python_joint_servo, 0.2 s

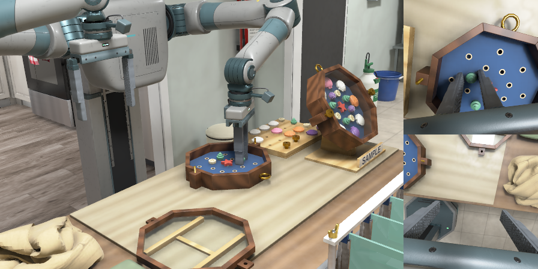R joints 112 69 -93 122 -74 100 -126, 463 -381 265, 0 0 -100, 0 -100 0, 128. L joints 96 11 -113 96 -86 68 -75, 571 -16 39, 0 0 -100, 39 -92 0, 31. Torso joints 653. Base. Camera 1359 -962 566, -66 66 -34, 72 69 -5
right.servo_j([1.952, 1.202, -1.626, 2.124, -1.294, 1.754, -2.197])
right.gripper.move(0.128)
left.servo_j([1.681, 0.193, -1.969, 1.668, -1.495, 1.185, -1.306])
left.gripper.move(0.031)
torso.move(0.653)
base.move(0.000, 0.000, 0.000)

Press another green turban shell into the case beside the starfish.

right.servo_j([1.957, 1.203, -1.623, 2.128, -1.289, 1.757, -2.194])
left.servo_j([1.697, 0.193, -1.975, 1.677, -1.483, 1.181, -1.302])
left.gripper.move(0.036)
